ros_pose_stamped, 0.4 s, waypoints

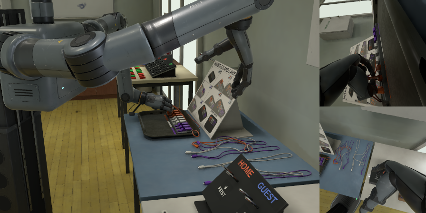R 589 -137 385, -62 24 -75, 78 15 -61, 96, tips 17 -13 122, 29 106 123, 6 107 125, -18 107 121. L 356 592 42, 68 55 -49, -72 64 -27, 0, tips 17 -32 108, 24 -53 109, 6 -44 68, -13 -42 60. Base. Camera 597 -975 558, -18 94 -30, 98 18 -1
right_pose: {position: {x: 0.5890, y: -0.1374, z: 0.3850}, orientation: {x: -0.639, y: -0.681, z: 0.136, w: 0.330}}
right_gripper: {position: 0.0960}
right_thumb: {thumb_x: 0.0168, thumb_y: -0.0127, thumb_z: 0.1219}
right_index: {index_x: 0.0291, index_y: 0.1060, index_z: 0.1235}
right_middle: {middle_x: 0.0056, middle_y: 0.1069, middle_z: 0.1246}
right_ring: {ring_x: -0.0180, ring_y: 0.1068, ring_z: 0.1211}
left_pose: {position: {x: 0.3557, y: 0.5923, z: 0.0423}, orientation: {x: -0.413, y: 0.758, z: 0.090, w: 0.497}}
left_gripper: {position: 0.0000}
left_thumb: {thumb_x: 0.0169, thumb_y: -0.0323, thumb_z: 0.1079}
left_index: {index_x: 0.0245, index_y: -0.0534, index_z: 0.1093}
left_middle: {middle_x: 0.0056, middle_y: -0.0439, middle_z: 0.0676}
left_ring: {ring_x: -0.0134, ring_y: -0.0416, ring_z: 0.0604}
base: {forward: 0.0000, left: 0.0000, turn_left: 0.000}

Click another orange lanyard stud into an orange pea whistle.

right_pose: {position: {x: 0.5890, y: -0.1375, z: 0.3848}, orientation: {x: -0.639, y: -0.681, z: 0.136, w: 0.330}}
right_thumb: {thumb_x: 0.0168, thumb_y: -0.0126, thumb_z: 0.1220}
right_index: {index_x: 0.0291, index_y: 0.1059, index_z: 0.1235}
left_pose: {position: {x: 0.3560, y: 0.5922, z: 0.0345}, orientation: {x: -0.413, y: 0.758, z: 0.090, w: 0.496}}
left_thumb: {thumb_x: 0.0178, thumb_y: -0.0349, thumb_z: 0.1068}
left_index: {index_x: 0.0246, index_y: -0.0502, index_z: 0.1074}
left_middle: {middle_x: 0.0056, middle_y: -0.0439, middle_z: 0.0672}
left_ring: {ring_x: -0.0134, ring_y: -0.0414, ring_z: 0.0603}
